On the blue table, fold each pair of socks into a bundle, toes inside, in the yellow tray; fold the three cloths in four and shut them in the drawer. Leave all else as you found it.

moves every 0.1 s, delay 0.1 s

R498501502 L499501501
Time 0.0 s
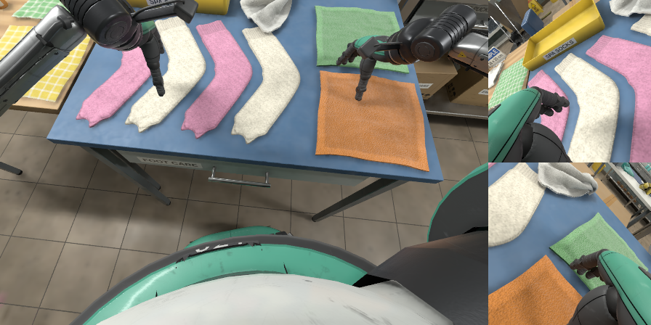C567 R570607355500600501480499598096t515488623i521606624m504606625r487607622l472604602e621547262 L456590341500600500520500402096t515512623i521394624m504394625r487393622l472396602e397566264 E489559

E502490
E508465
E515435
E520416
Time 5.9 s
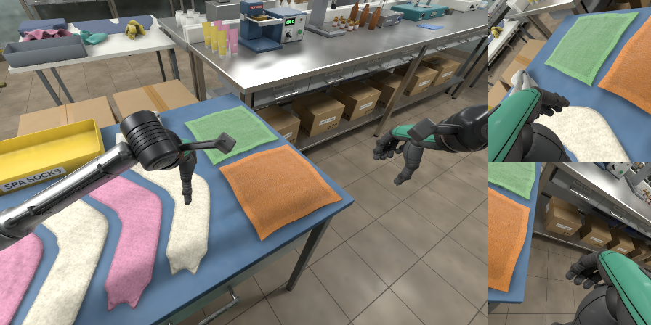C545 R584589338500600500490500600062t514509625i521585626m504585625r488586622l473586610e627550236 L470597334500600499510499401096t515512623i521394624m504394625r487393622l472396602e404573262 E494536

hold
hold
R500500495 E501500
E516504
E545512
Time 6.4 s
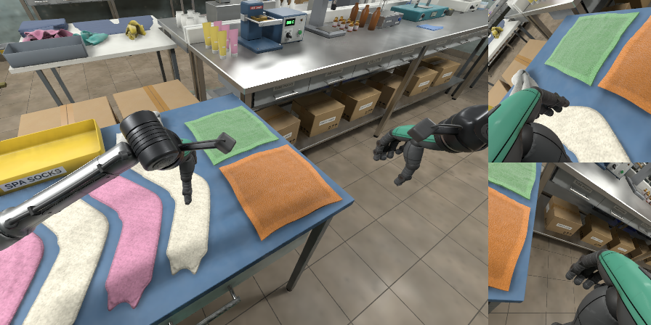C545 R585588337500600500492500600062t514509625i521585626m504585625r488586622l473586610e627550234 L471597335500600499509499400096t515512623i521394624m504394625r487393622l472396602e404573264 E495536

E578521
E602527
E608529
E593525
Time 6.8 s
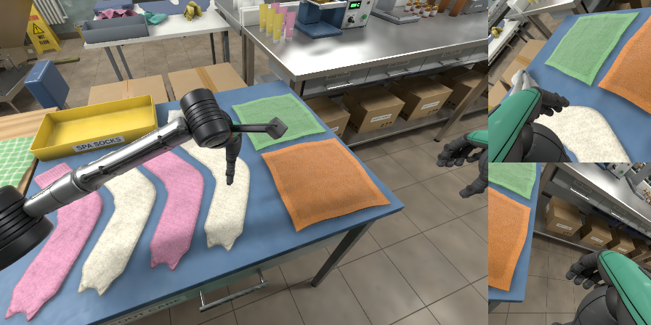C550 R619587300500600500528500596062t514509625i521585626m504585625r488586622l473586610e621548190 L512596339499600500473499404096t515512623i521394624m504394625r487393622l472396602e423571297 E516541

E561517
hold
hold
hold
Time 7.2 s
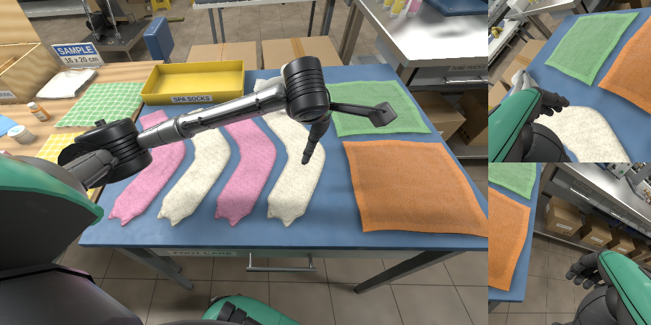C553 R631586275500600500547500588062t514509625i521585626m504585625r488586622l473586610e611548166 L534595335499600500453499412096t515512623i521394624m504394625r487393622l472396602e439570312 E528545

hold
hold
hold
L498501502500503500500t500498501i500502501m500502500r500502500l500501501
L497502507500506500500t500493501i500507501m500508500r500508500l500505503
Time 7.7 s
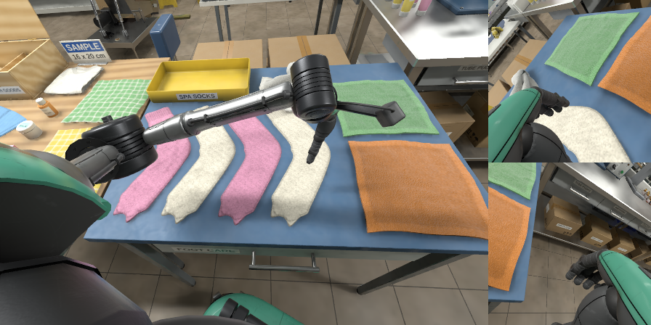C553 R631586275500600500547500588062t514509625i521585626m504585625r488586622l473586610e610548166 L534595336499600500450499413096t515511624i521396625m504395625r487395622l472397603e439570312 E529545

L496503512500509500500t500489501i500511501m500512500r500512500l500508504
L495504515500511500500t500487500i500513500m500512500r500512500l501508504
L494505519500513500500t500488500i500511500m500512500r500512500l501508504
L494505521500515500500i500506500m500507500r500507500l500506503
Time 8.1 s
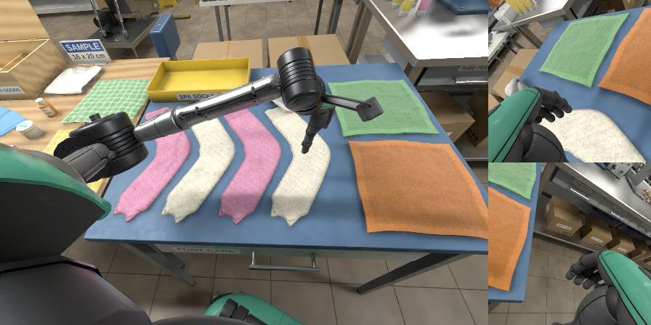C553 R631586275500600500547500588062t514509625i521585626m504585625r488586622l473586610e611548166 L533596342499600500438499421072t515496624i521410625m504409625r488409622l473406607e434568312 E529545

L494505521500516499500t500488500i500506500m500504500r500507500l500508502
L494505521501516499500t500497500i500501500m500502500r500502500l500504501
L493505521501515500500t500496500i500502500r500503500l500503500
L493505521500515500500t501483498i500509499m500506499r500502500l499500499
